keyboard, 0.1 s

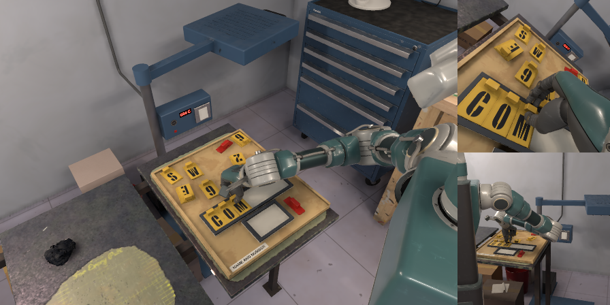R -15 764 614, -1 100 0, -58 -1 81, 14, tips 14 33 124, 23 62 125, 7 62 125, -10 42 56, -22 42 51. Camera 808, -3 69 72, 100 4 0

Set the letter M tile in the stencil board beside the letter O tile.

> a9 r8 w1 e1 z18 ring 0 -1 2 little 0 -1 2
